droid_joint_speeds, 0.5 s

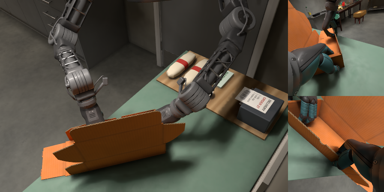R joints 32 38 -32 90 44 -76 7, 584 -277 847, -20 -8 -98, 93 31 -22, 0, tips 16 38 124, 21 51 124, 4 49 123, -12 46 120. L joints 62 7 -71 50 95 -63 -38, 573 -68 847, -30 -8 -95, -29 96 1, 7, tips 14 -37 124, 21 -58 124, 4 -60 123, -12 -63 120. Torso joints 355. Base. Camera 1120 -81 1608, -67 -3 -74, 5 100 -8

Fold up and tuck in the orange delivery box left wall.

[0.00, 0.00, 0.00, 0.00, 0.00, 0.00, 0.00, 1.00, 0.000, 0.000, 0.000, 0.000, 0.000, 0.000, 0.000, 0.000, 0.000, 0.000, 0.000, 0.000, 0.01, 0.20, -0.06, 0.42, -0.25, 0.23, 0.12, 0.56, 0.002, 0.045, 0.001, 0.000, -0.028, 0.002, 0.000, -0.025, 0.004, 0.000, -0.021, 0.003, 0.000, 0.000, 0.000, 0.000]
